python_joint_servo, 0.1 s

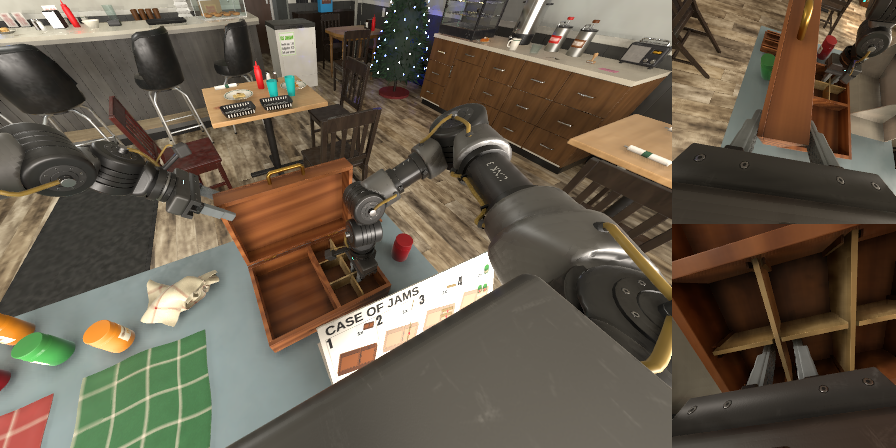R joints 90 34 -123 120 -60 -16 -99, 405 -244 45, 0 1 -100, 100 1 0, 26. L joints 109 23 -122 89 -21 32 86, 594 36 285, -2 -68 -73, -100 -1 4, 55. Torso joints 780. Base. Head -26 49. Camera 121 -34 673, 59 -29 -75, -43 -90 0
right.servo_j([1.565, 0.589, -2.149, 2.089, -1.047, -0.275, -1.729])
right.gripper.move(0.026)
left.servo_j([1.905, 0.408, -2.124, 1.545, -0.371, 0.557, 1.494])
left.gripper.move(0.055)
torso.move(0.780)
base.move(0.000, 0.000, 0.000)
head.move(-0.449, 0.849)

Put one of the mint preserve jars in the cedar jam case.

right.servo_j([1.597, 0.594, -2.138, 2.122, -1.070, -0.255, -1.700])
left.servo_j([1.905, 0.408, -2.123, 1.547, -0.371, 0.557, 1.494])
